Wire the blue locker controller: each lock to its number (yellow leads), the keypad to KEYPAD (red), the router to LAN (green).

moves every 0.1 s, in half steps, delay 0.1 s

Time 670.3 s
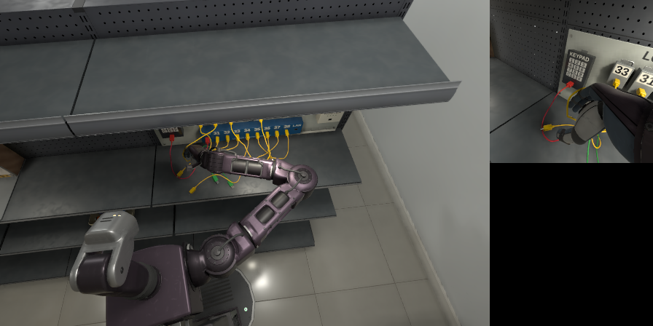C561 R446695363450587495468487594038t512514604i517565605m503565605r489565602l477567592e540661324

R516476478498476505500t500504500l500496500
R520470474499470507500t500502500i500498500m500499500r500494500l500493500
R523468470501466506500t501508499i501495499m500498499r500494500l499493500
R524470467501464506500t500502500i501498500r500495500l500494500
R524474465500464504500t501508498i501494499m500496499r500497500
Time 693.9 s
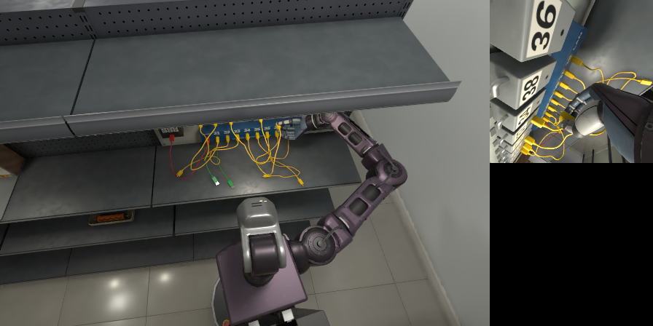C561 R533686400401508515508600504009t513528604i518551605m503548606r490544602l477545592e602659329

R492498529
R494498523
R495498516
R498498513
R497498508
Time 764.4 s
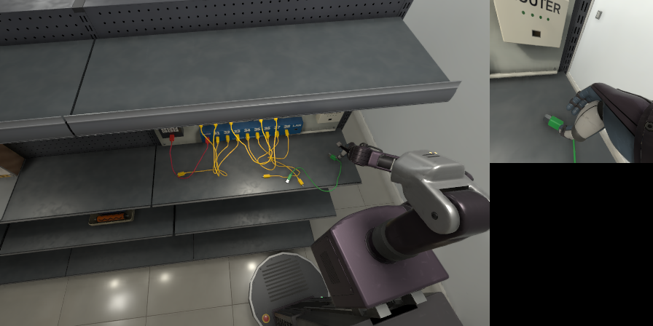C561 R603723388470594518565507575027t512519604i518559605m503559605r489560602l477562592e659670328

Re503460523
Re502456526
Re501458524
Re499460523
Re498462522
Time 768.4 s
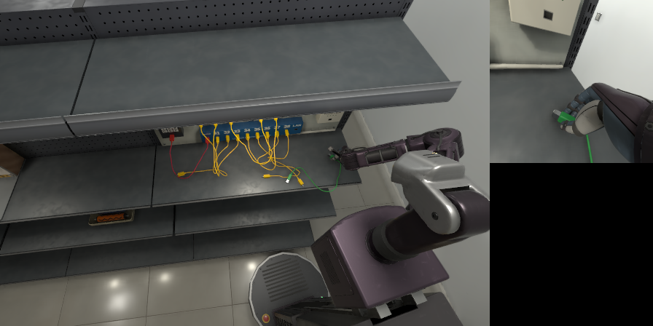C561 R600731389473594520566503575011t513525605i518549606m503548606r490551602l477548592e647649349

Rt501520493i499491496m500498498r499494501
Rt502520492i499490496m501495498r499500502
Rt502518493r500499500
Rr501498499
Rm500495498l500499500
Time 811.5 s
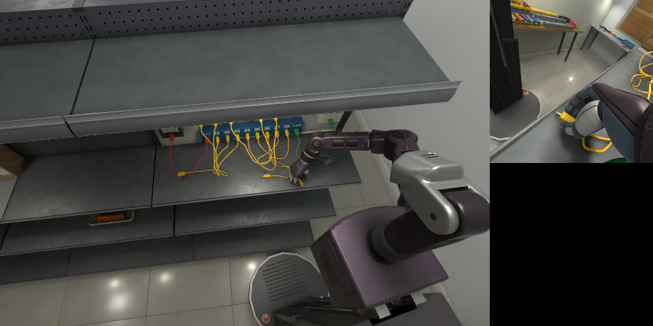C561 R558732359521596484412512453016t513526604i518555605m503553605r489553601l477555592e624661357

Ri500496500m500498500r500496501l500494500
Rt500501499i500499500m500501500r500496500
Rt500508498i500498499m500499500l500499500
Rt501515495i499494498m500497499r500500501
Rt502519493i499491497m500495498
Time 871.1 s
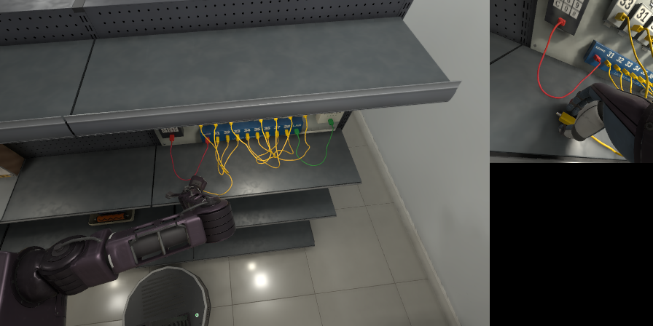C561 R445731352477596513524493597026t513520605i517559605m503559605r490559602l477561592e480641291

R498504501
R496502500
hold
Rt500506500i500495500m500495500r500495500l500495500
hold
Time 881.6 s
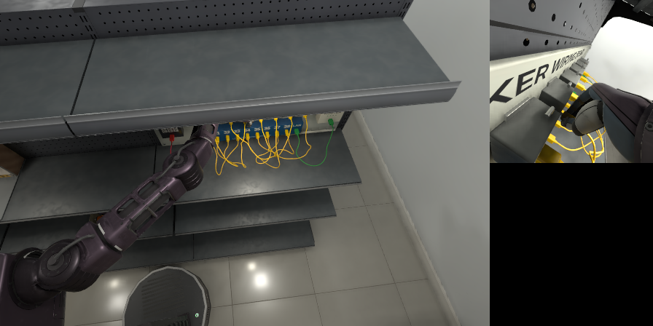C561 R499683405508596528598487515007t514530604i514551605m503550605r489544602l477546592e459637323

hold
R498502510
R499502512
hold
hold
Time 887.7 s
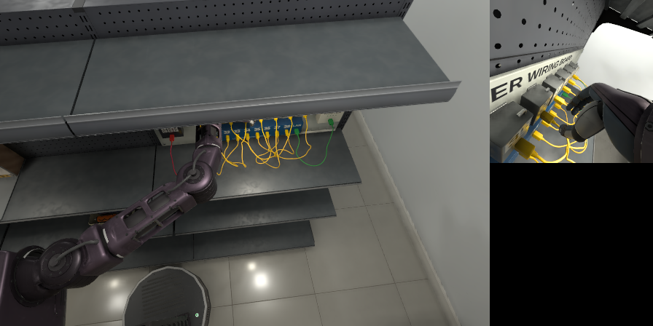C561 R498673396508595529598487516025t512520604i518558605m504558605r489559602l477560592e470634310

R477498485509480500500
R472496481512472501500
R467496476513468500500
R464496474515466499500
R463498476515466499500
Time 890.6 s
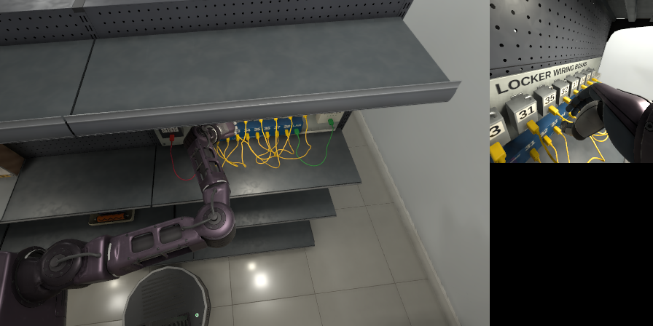C561 R479671386487580558591487538020t513524604i518556605m504557605r489557602l477559592e482637286

R471520509516524523500
R473528517513522520500
R480534522508516516500
R482534523506512511500
R486528521505508504500
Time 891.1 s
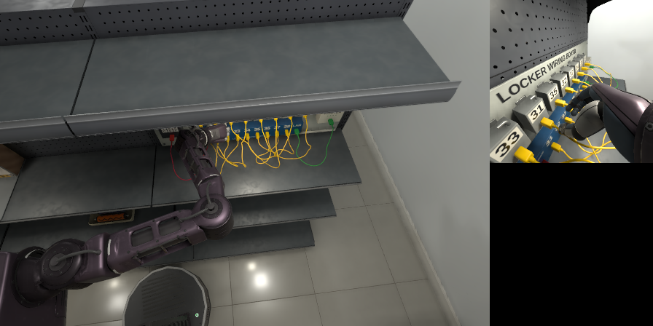C561 R472677390486570570598503517023t513522605i518557606m504557606r489557602l477559592e479637293

R489522514504504503500
R493518513501502502500
R495518512
R494514510
R495510507e497496511
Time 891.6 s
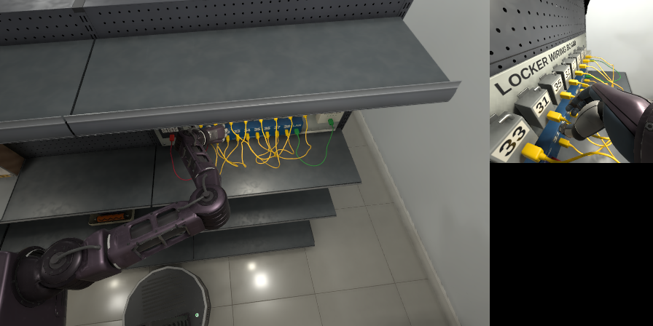C561 R471683394486568572599505514023t513522605i518557606m504557606r489557602l477559592e477638298

R496506505e497496508
R497502504e500496504
Re501500502
hold
hold
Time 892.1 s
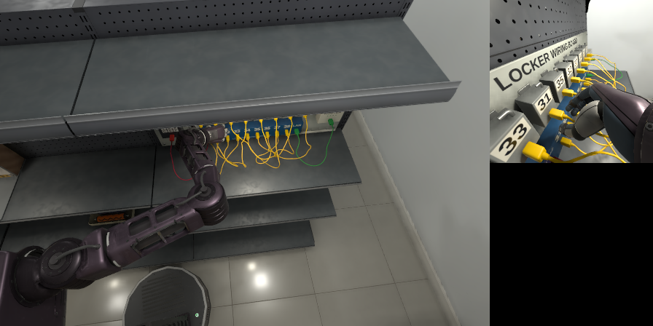C561 R471685395486568572599505514023t513522605i518557606m504557606r489557602l477559592e477637299

hold
R499496498501500502500t500506500i500493500m500494500r500495500l500495500
hold
R501496497i500493500m500494500r500495500l500494500
R498498496t500505500i500493500m500494500r500494500l500494500
Rt500505500i500493500m500494500r500495500l500494500
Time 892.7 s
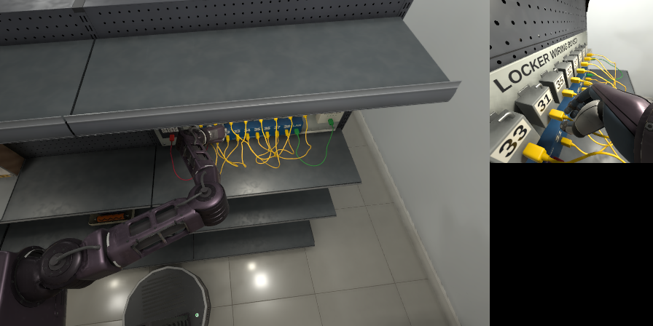C561 R471684395486568572599505514012t513527605i518551606m504551606r489552602l477554592e477637299

Rt500505500i500496500m500494500r500494500l500494500
Rt500505500i500499499m500494500r500494500l500494500
Rt500506500m500494500r500494500l500494500
Rt500506500m500494500r500494500l500494500
Rt500507499m500495499r500495500
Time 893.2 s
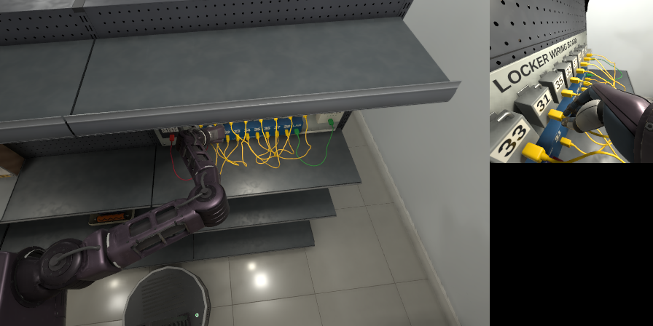C561 R471684394486568572599505514000t513532605i518547606m503543606r489543603l477544592e477637299

Rt500507498i500495499m500496498l500497499
R499500503t501511496i499493498m500495497
R498500505t501512496i499492498
R495500507t502513495i499492497m501495497
R491500509t502514495i500492497
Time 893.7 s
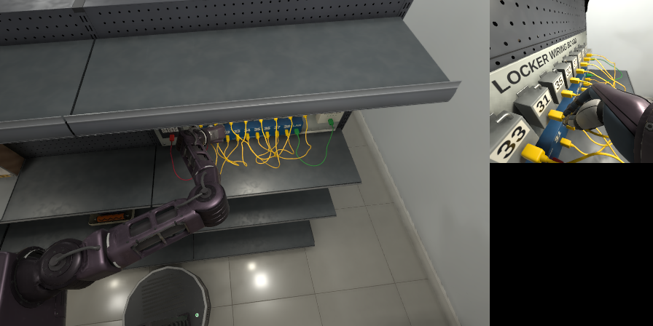C561 R471684395486568572599505514000t512535605i517546606m502541606r489539603l477540591e477637299

R490502512t502515495i500491497
Rt502516494i499490496m501494497
Rt502517494i499489496
R492502511t503517493
Rt503518492i499488495m500493496
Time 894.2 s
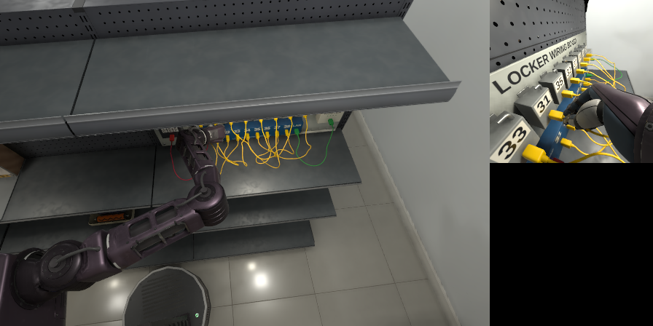C561 R471684395486568572599505514000t512536605i518546606m504541606r489538603l477540591e476637300

Rt503519491i499487495
R489504513t503520491m501492496
R486506516t503521490i499486494
Rt503522490i498485494
Rt503523489m501491495
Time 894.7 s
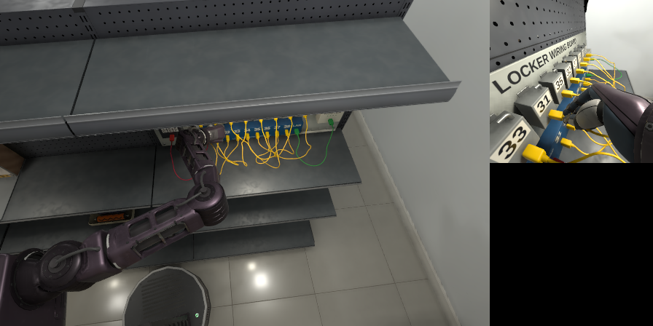C561 R471684395487568572599505513000t513537604i518546606m504542606r489538603l477540591e476637301

Rt503524488i498484493
R489506514t503525488i499483493m499490495
Rt501520491i500486494m498491496
Rt501514494i502490496m498493497
Rt501508497i502493498m499495498
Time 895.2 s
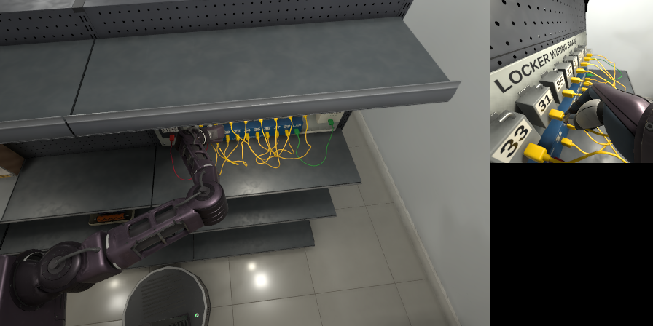C561 R470684395486568572599505514000t513537605i515546606m505541606r489538603l477540591e476637301

hold
hold
hold
R490502512
R494500505
R496500500t500504498i501498499m500500498r500504500l499504501
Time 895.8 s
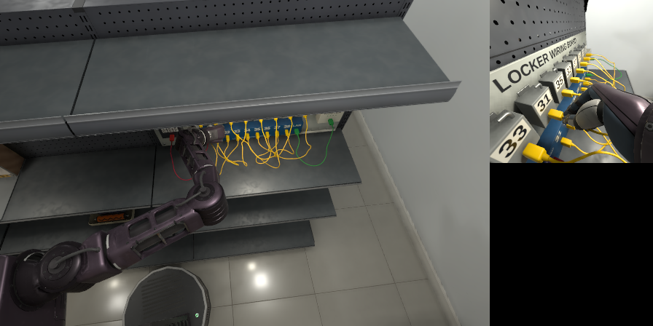C561 R471684395486568572599505513000t513536605i517545606m504541607r489538603l477540591e476637301

R496500497t500494500i501508500m499509499r499512500l499511501
R496498497t499487500i501513500m500515500r499516500l500516501
Rt499486500i500512500m500514499r500511500
R499500498i500508499m500509499r501509500l500507499
Rt500496500i500502499m500503499l501505499
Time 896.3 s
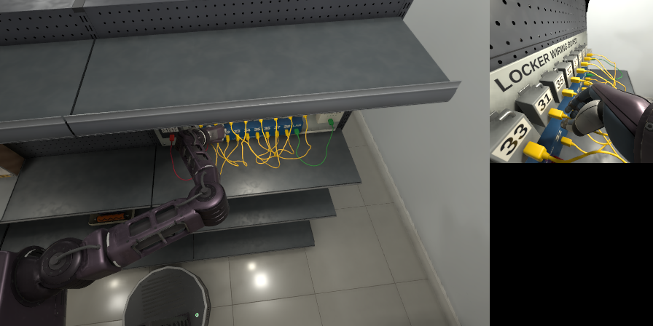C561 R470684395486568572599505515019t513524605i518557606m503555606r489553602l476555593e477637299

hold
R498498496i500499500
hold
R498498496
R498492492
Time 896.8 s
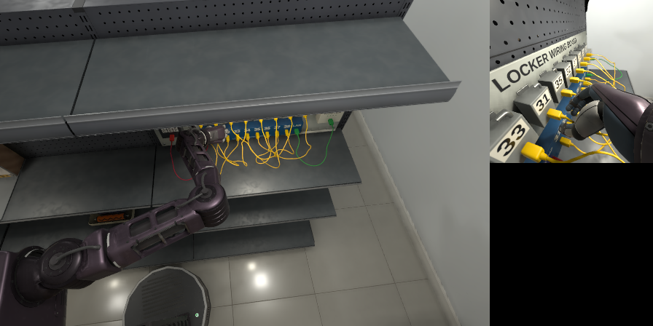C561 R471684394486568572599505514022t513522605i518557605m503557605r489557602l477559592e477637298

R499484485
R501470479
R503460476
R502452474
R502450474
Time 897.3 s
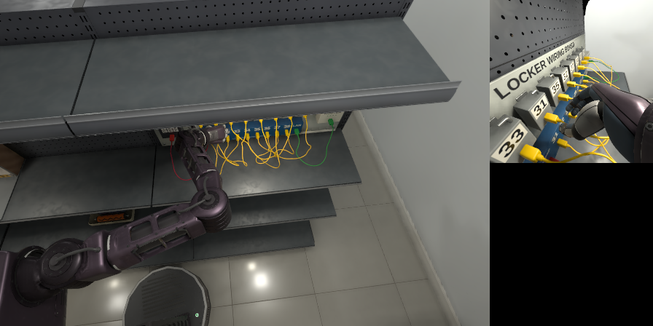C561 R472678390486568572599505514022t513522605i518557605m503557605r489557602l477559592e480637293

R501458479
R499470485
R498484492
R498492496
hold
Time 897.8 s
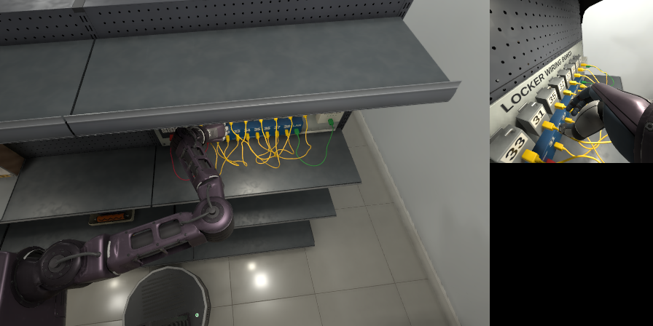C561 R472670386486568572599505514022t513522605i518557605m503557605r489557602l477559592e481637289

hold
hold
B501504500
B503515500
B505530500
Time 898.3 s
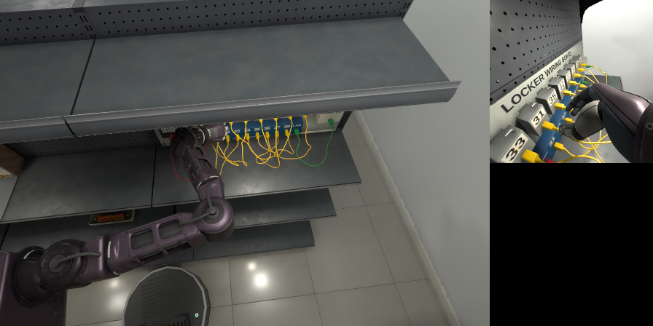C561 R472670386486568572599506514022t513522605i518557605m503557605r489557602l477559592e480637289

B508544499
B510553499
B510556500
B509551500
B507542500
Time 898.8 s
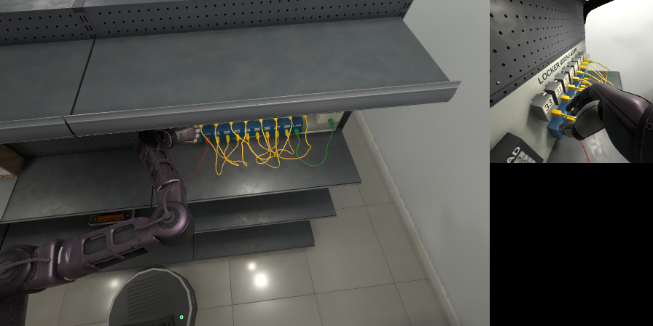C561 R444669383486568572599505515022t513522605i518557605m503557605r489557602l477559592e458637286

B505528499
B502512500
hold
hold
hold
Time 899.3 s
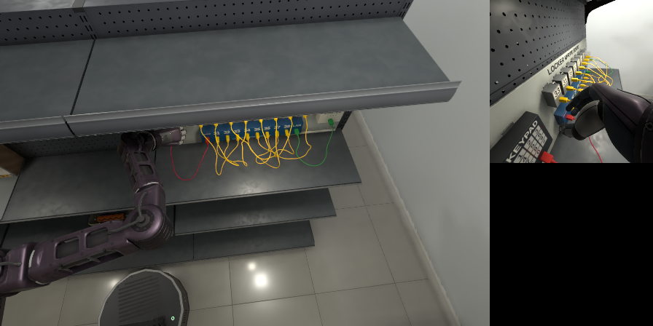C561 R437670382486568572599505514022t513522605i518557605m503557605r489557602l477559592e445637285

hold
R486494498
hold
hold
hold
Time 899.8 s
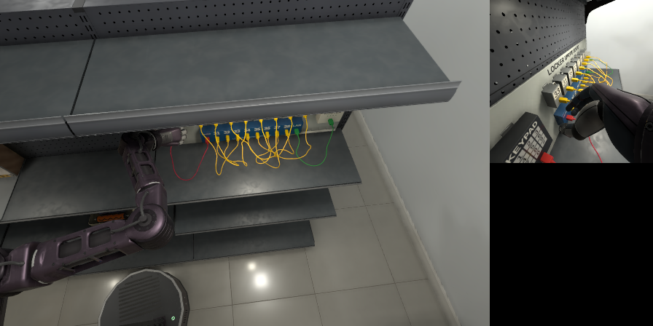C561 R436670382486568572599505514022t513522605i518557605m503557605r489557602l477559592e445637285

hold
hold
R498504496501496497500t500502500i500501500r500499500l500499500
R503512494499490494500t500507499i500498500m500499500
R512522489498482492500t500501500i500501500m500501500
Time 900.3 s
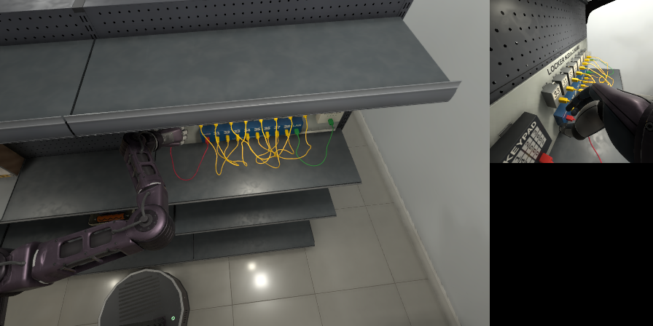C561 R437671382485568572599504516022t513523605i518557605m503557605r489557602l477559592e445637284

R518530486499476489500i500499500m500499500
R522540482499468485500
R526546480500464482500
R528554481499462480500
R527556483497466477500
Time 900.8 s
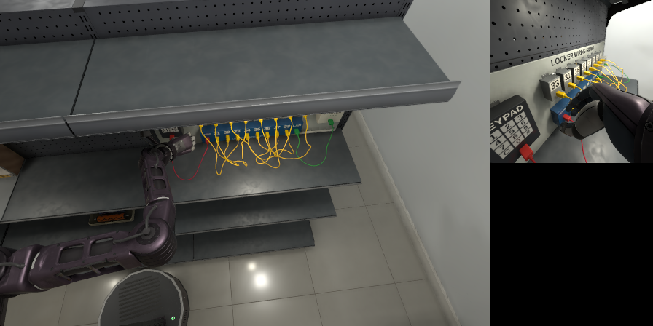C561 R442680378476571566591493540020t513523605i518556605m503556605r489556602l477558592e447637276

R526560489493472474500
R524562494491480471500
R522562500491490466500
R522562502492498463500
R523560506491506462500
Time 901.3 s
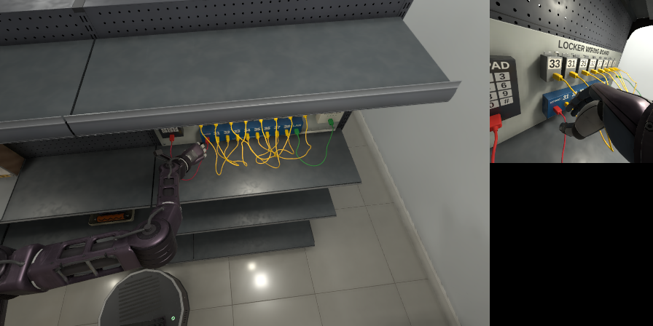C561 R450698376487581557577472557020t513523605i518556605m503556605r489556602l477558592e447638278

R523556510493512461500
R525550518496518462500
R526542525501522463500
R527532531506526468500
R526522534509528470500e456536575
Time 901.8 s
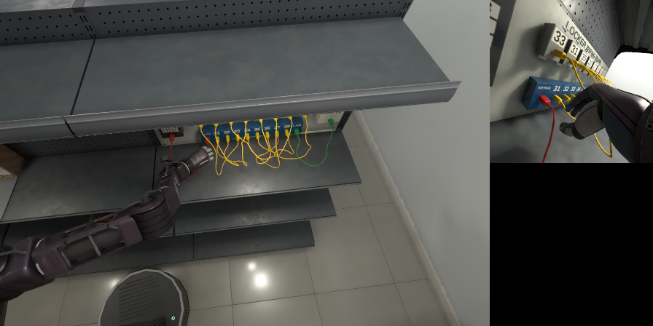C561 R458710380518582555573452548020t513523605i518556605m503556605r489556602l477558592e442641292

R525512534511528474500e456544563
R522506529511526478500e459544551
R516502523511520486500
R510500515506512490500
R504498507503506494500
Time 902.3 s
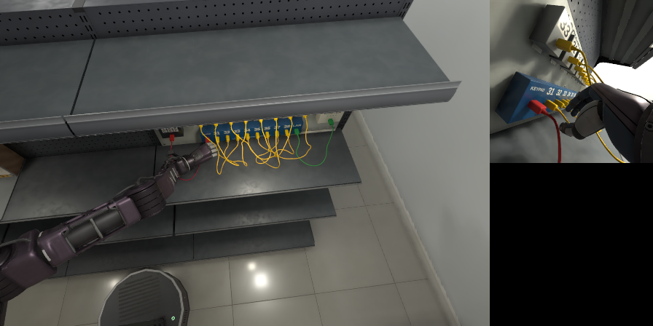C561 R465712388544571556570435528020t513523605i518556605m503556605r489556602l477558592e431651308

R501498502
hold
R499498498500502500500
hold
hold
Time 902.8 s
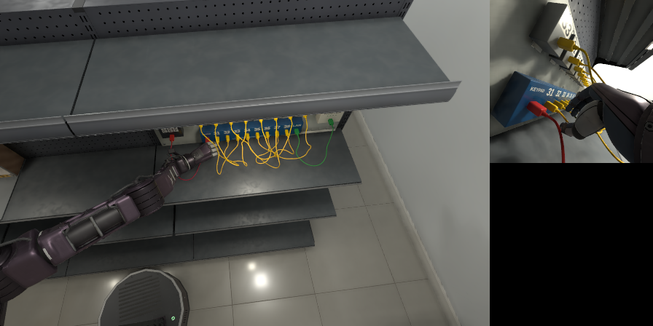C561 R465712389546570555570433526020t513523605i518556605m503556605r489556602l477558592e430652309

R501498502504510498500
R503500505505518497500
R505502509
R506502512502506499500
R508502511
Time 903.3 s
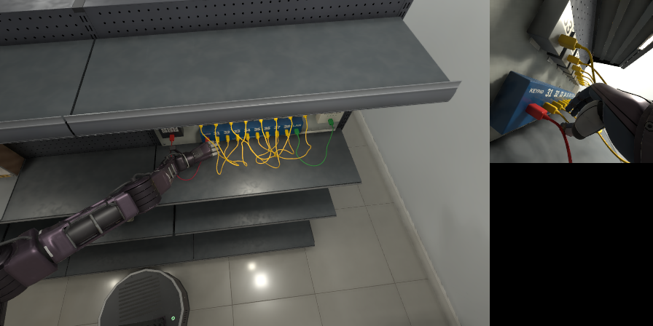C561 R467712390551568553571432519020t513523605i518556605m503556605r489556602l477558592e427654312

R507502510
R506500508
R505500509
R501500506
R502500504
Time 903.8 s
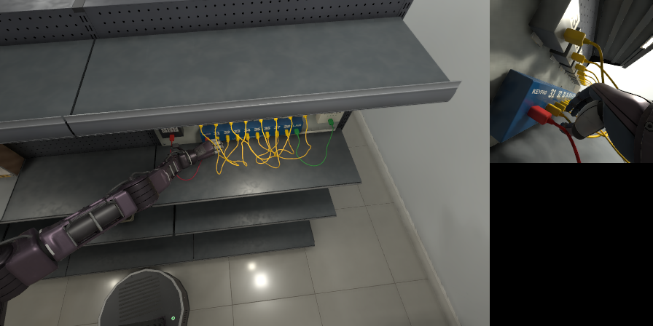C561 R469713393551568553571432518020t513523605i518556605m503556605r489556602l477558592e423657314

hold
R498498501
hold
hold
hold
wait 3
